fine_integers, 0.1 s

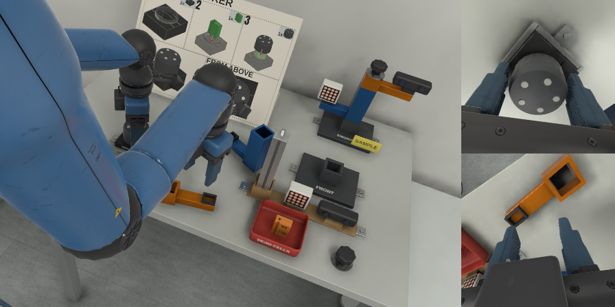R 498 -196 891, 0 0 -100, 21 98 0, 50. L 548 -2 851, 0 0 -100, -79 -62 0, 68. Base. Camera -24 -408 1529, 67 20 -71, 44 -88 17
49786,-19599,89077,3363,31190,71,5003,54821,-175,85134,28203,-13735,9,6828,0,0,0

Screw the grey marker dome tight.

49779,-19600,89077,3363,31190,72,5003,54769,-132,85108,29804,-9794,17,6828,11,2,2
